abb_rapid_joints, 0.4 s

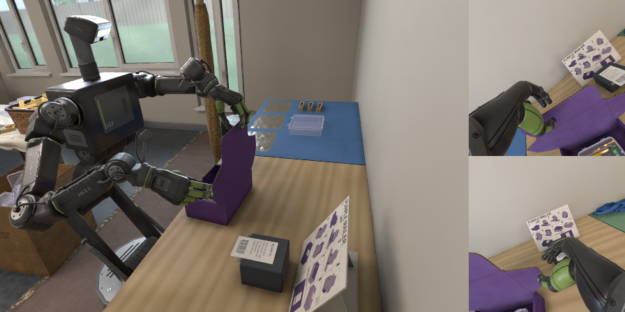R joints 32 46 -21 107 49 -53 78, 585 -211 217, 36 76 -54, 90 -43 -1, 29, tips 15 25 125, 24 69 125, 6 69 125, -10 40 66, -21 39 60. L joints 87 13 -65 87 40 -93 60, 600 9 316, 20 0 -98, -98 0 -20, 30, tips 15 -25 124, 24 -70 125, 6 -70 125, -10 -40 65, -21 -39 59. Torso joints 419. Base. Camera 971 -784 658, -39 80 -46, 91 40 -8
T_ROB_R: MoveAbsJ [31.9,45.7,-21.2,107.4,48.8,-52.6,77.7], vmax, fine, tool0;
T_ROB_R: g_MoveTo 29.3;
T_ROB_R: Set_thumb [15.0,24.8,124.5];
T_ROB_R: Set_index [23.7,68.9,125.4];
T_ROB_R: Set_middle [6.1,69.3,125.2];
T_ROB_R: Set_ring [-9.6,40.5,66.1];
T_ROB_R: Set_little [-21.3,38.8,60.0];
T_ROB_L: MoveAbsJ [86.9,13.4,-64.9,86.9,39.8,-93.1,60.4], vmax, fine, tool0;
T_ROB_L: g_MoveTo 29.8;
T_ROB_L: Set_thumb [15.3,-25.1,124.0];
T_ROB_L: Set_index [23.7,-69.7,125.0];
T_ROB_L: Set_middle [6.3,-70.1,124.9];
T_ROB_L: Set_ring [-10.0,-40.2,65.4];
T_ROB_L: Set_little [-21.3,-39.4,59.3];
Set_torso [419.2];
Set_base [0.0,0.0,0.0];

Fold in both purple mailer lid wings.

T_ROB_R: g_MoveTo 13.9;
T_ROB_R: Set_thumb [16.3,38.0,122.2];
T_ROB_R: Set_index [22.7,60.8,124.2];
T_ROB_R: Set_middle [6.1,62.1,124.0];
T_ROB_R: Set_ring [-9.8,40.1,65.4];
T_ROB_R: Set_little [-21.2,38.8,59.3];
T_ROB_L: MoveAbsJ [85.1,13.8,-65.7,88.1,38.3,-92.6,61.8], vmax, fine, tool0;
T_ROB_L: g_MoveTo 13.1;
T_ROB_L: Set_thumb [15.4,-30.1,123.4];
T_ROB_L: Set_index [23.7,-66.9,124.6];
T_ROB_L: Set_middle [6.2,-66.4,124.5];
T_ROB_L: Set_ring [-10.0,-41.1,65.7];
T_ROB_L: Set_little [-20.4,-39.1,59.4];
Set_base [-0.1,0.0,0.0];
